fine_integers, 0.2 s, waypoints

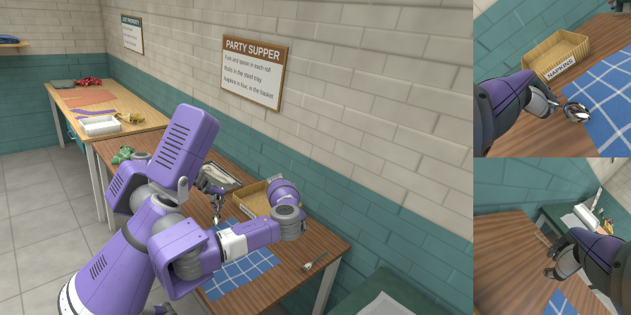R 614 -134 109, -3 -1 -100, 36 -93 0, 24, tips 15 28 125, 24 66 125, 6 67 125, -10 40 66. L 444 197 71, -1 -7 -100, -100 5 0, 0, tips 15 -42 123, 24 -50 125, 7 -51 124, -10 -44 55. Base. Camera -202 -715 937, 56 69 -46, 80 -60 7
61420,-13420,10924,30847,5763,-413,2388,1535,2754,12472,2366,6634,12500,618,6651,12502,-994,4028,6638,44424,19724,7074,21235,-22434,714,0,1488,-4221,12271,2378,-4966,12524,651,-5076,12379,-1039,-4354,5539,0,0,0

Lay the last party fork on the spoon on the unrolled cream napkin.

63179,-18255,9605,31167,3534,-549,2397,1545,2755,12476,2368,6557,12464,615,6567,12493,-994,4041,6535,44460,19679,7060,21231,-22429,712,0,1708,-4714,12127,2230,-4534,12329,630,-4926,12283,-1037,-4266,5535,-13,-5,0
